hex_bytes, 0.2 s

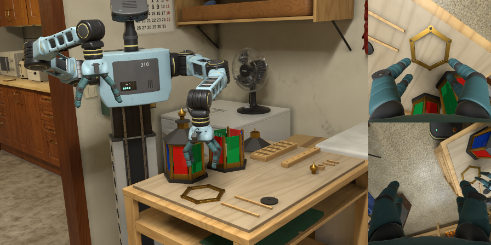R -291 243 1357, 0 100 0, 95 0 32, 112, tips 19 -66 131, 19 66 131, -19 66 131, -19 -66 131. L 38 486 1398, 0 100 2, -95 0 31, 71, tips 19 44 131, 19 -44 131, -19 -44 131, -19 44 131. Base. Camera 616, -1 24 97, 100 6 0

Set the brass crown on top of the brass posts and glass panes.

80080080080080080000080080080080080080080080080080080080082D80D9D88008008005D0800800800800800800800800800800800800800800800
